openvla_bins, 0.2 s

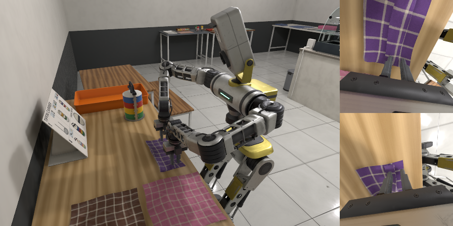R -32 146 1273, 0 88 48, 93 -17 32, 22. L 27 245 1093, 1 88 48, 93 -18 31, 22. Base. Camera 760, 0 -88 -48

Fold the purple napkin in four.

127 132 129 128 128 128 51 124 132 128 128 128 128 51 128 128 128
